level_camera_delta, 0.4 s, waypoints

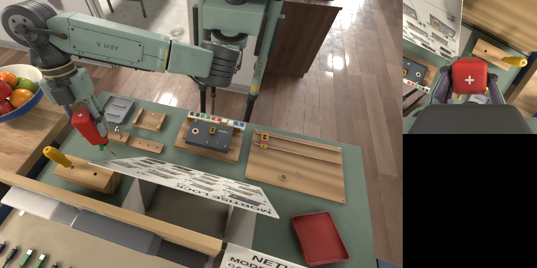R -292 436 303, 7 96 -28, -99 2 -16, 41. Base. Camera 687, -2 84 54, 100 2 0

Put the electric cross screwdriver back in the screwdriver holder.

R443502452498472500488 B500500500
